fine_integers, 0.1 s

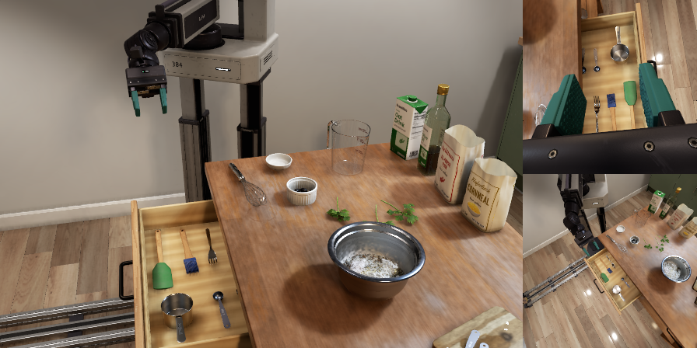R 586 94 486, 68 44 -59, 54 -84 0, 54. Base. Camera 1662 710 1009, -82 -26 -51, -30 96 0
58569,9380,48583,-24896,-7334,-12643,5400,0,0,0

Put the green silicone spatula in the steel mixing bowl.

58563,9376,45871,-24798,-7307,-12782,5400,-1,1,0
